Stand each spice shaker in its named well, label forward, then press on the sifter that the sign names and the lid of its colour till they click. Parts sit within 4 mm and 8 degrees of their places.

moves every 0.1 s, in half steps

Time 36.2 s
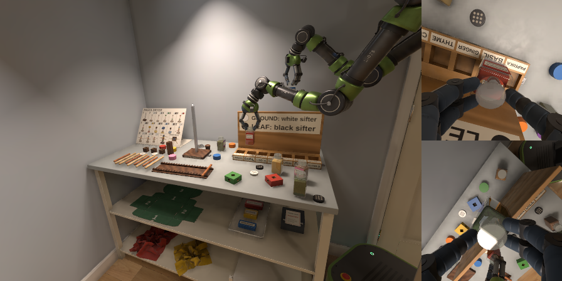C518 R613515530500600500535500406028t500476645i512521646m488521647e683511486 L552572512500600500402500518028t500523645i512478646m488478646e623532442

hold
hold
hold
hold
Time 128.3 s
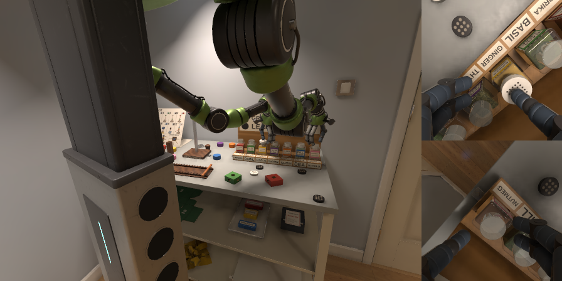C518 R632587484500600501409500458051t500465646i512533647m488534647e564540407 L573588503500600503472498596046t500532646i512469646m488469646e500543448

L477488556
L480498553497500499500t500499499
L486510532t500497498
L493522510
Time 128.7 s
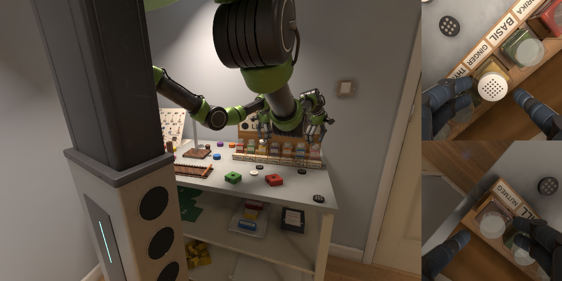C518 R631587484500600501409500458051t500465646i512533647m488534647e564541407 L570587511501600500472500596048t500534647i512469646m488469646e500541452

L496526502t500492498i500504500m500503500
L499522498t500494499i500505500m500504500
Lt500494499
L497504499t500495500i500505500m500504500
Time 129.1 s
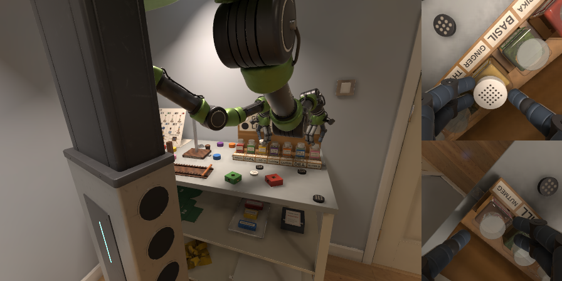C518 R631587484500600501409500458051t500465646i512533647m488534647e564541407 L570591511500600500472500596038t500528645i512473646m488472646e499542452

Lt500496500i500505500m500504500
Lt500501500m500504500
Lt500499500i500501500m500499500
Lt500496499i500502499m500502500
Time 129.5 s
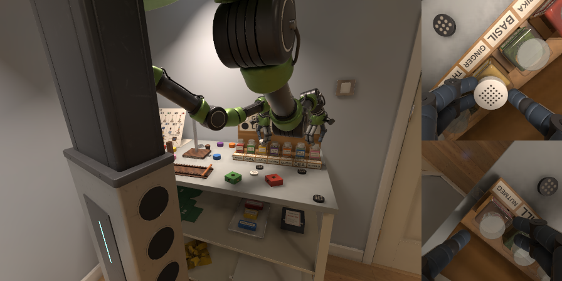C518 R631587484500600501409500458051t500465646i512533647m488534647e564541407 L570591511501600500472500596035t500527645i512475647m488474646e499542452

Lt500493498i500503499
Li500504499m500503499
L497496497m500504499
L497486497t500495499i500505499
L497476497
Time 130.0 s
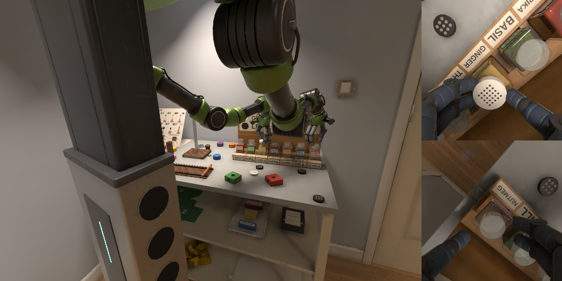C518 R631587484500600501409500458051t500465646i512533647m488534647e564541407 L570591511500600500472500596033t500525645i512474647m488474646e499542452

L497476499
hold
L497492499
hold
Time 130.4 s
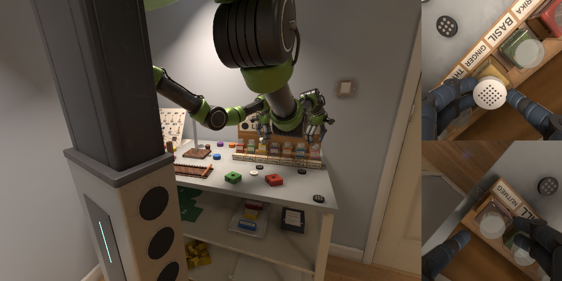C518 R631587484500600501409500458051t500465646i512533647m488534647e564541407 L570588511501600500472500596033t500525645i512475647m488474646e499542452

hold
hold
L499508498
L500518500t500497499i500503499m500503499
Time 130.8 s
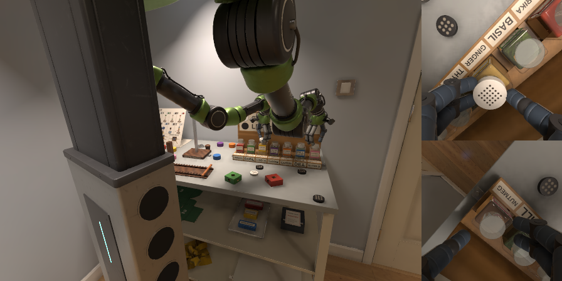C518 R631587484500600501409500458051t500465646i512533647m488534647e564541407 L570589511501600500472500596033t500525645i512475647m488474646e499542452

L500520500t500499500i500501500m500501500
L497514499t500501500i500499500m500499500
L497504499t500502500i500498500m500498500
L497496499t500503500i500497500m500496500
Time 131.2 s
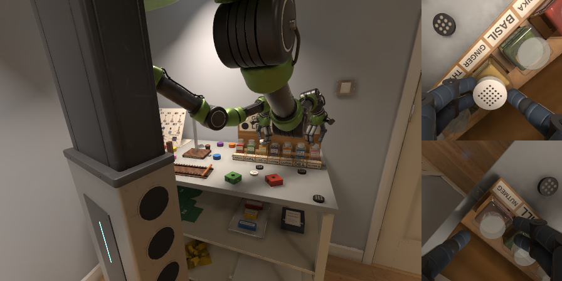C518 R631587484500600501409500458051t500465646i512533647m488534647e564541407 L571591511501600500472500596036t500526645i512473647m488473646e499542452

L497476499t500504500i500495500m500495500
R495496498t500501500m500499500 L493454499t500505500m500497500
R477490497500502500500 L473452499500498500500m500498500
R455480496500504500500t500500499m500500499 L450462500500494500500t500505500i500497500m500497500
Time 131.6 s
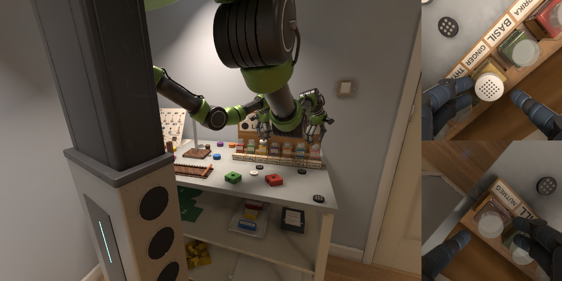C518 R630587484500600500409500459050t500466646i512533647m488533647e563541407 L569585511501600500472500596046t500532645i512469647m488469646e499542453

R423476495502508499500 L418478502500488500500
R399476494501510497500t500499500 L394482503500486500500
R379488493499512498500 L373488504500482500500
R370500492499514498500 L361492507500482500500
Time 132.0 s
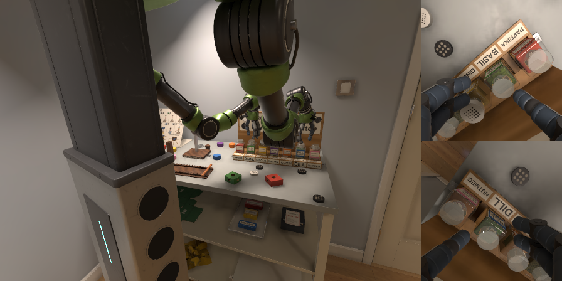C518 R614584483501600501407501464051t500465645i512533647m488533646e555549404 L552582512501600500464500593050t500534645i512467647m488467646e490551451

R365518492500514500500 L355500509500480500500
R367532491500514500500 L354504510501480502500
R370544494499512503500 L354508510501480502500
R373552495499512503500 L354510512501480502500
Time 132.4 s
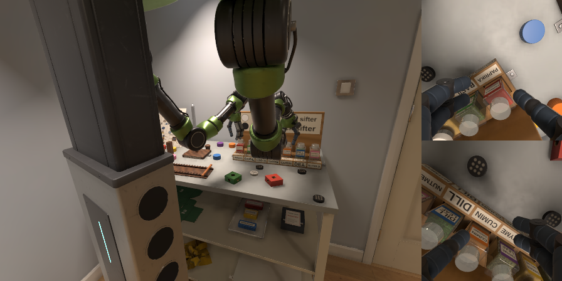C518 R592589482501600501404501471051t500465646i512533647m488534646e543557400 L528583514501600501453500588051t500535645i512467647m488467646e476562449

R376560496499512503500 L354512512501480502500
R378564497498512501500 L357514513501480502500
R389566497498512501500 L356516511501480502500
R401560498498510501500 L357516513500480500500
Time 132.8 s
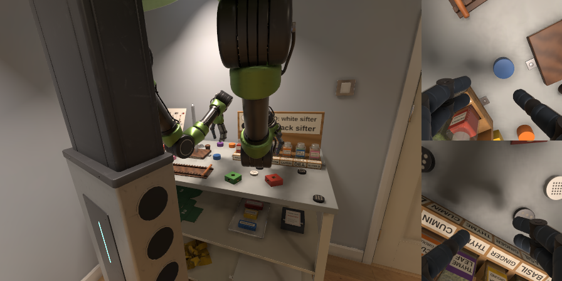C518 R572600482501600500402501478051t500465646i512533647m488534646e534562396 L504586517501600501443499582051t500535645i512467647m488467646e462568445

R416552498501508502500 L355516514500480500500
R429544499501506502500 L357516518502480499500
R446532498501506502500 L358516519503480501500
R462524497 L358516521503480501500
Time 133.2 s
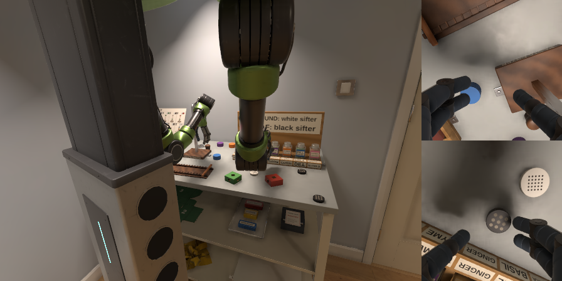C518 R561607482500600500402500482051t500465646i512533647m488534646e529564394 L480589520502600502434499575051t500535645i512467647m488467646e451572441

L360514525501480502500
R490506498 L360516529500480500500
L362514535500480500500
L361516537500480500500
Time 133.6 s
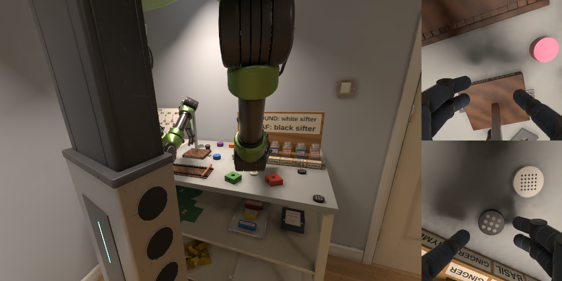C518 R559608482500600500402500482051t500465646i512533647m488534646e528564394 L460591525502600502427500568051t500535645i512467647m488467646e443574439

L363514541499480503500
L365514545499480503500
L366514548499480503500
L367516550501480502500
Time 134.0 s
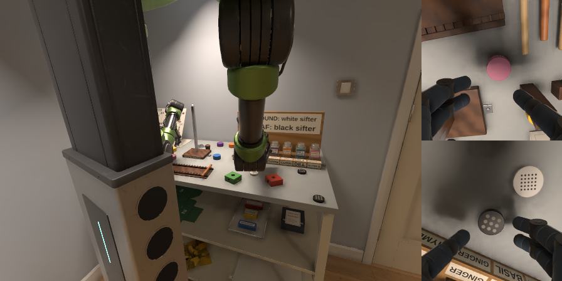C518 R559608482500600500402500482051t500465646i512533647m488534646e528564394 L434594533501600501419501558051t500535645i512467647m488467646e439573443

L367518550501480502500
L367520550500480500500
L368520552500480500500
L369522554501480502500
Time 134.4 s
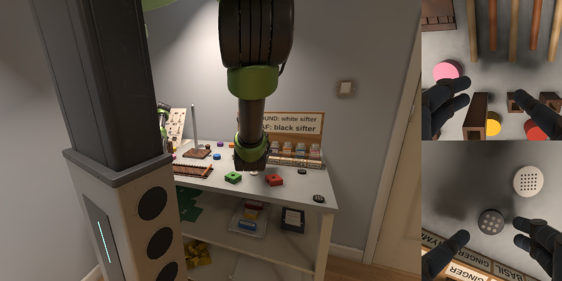C518 R559608482500600500402500482051t500465646i512533647m488534646e528564394 L412598542502600500413501549051t500535645i512467647m488467646e433571451

L370526553501480502500
L373530554499480503500
L382532550501480502500
L393530545501482502500
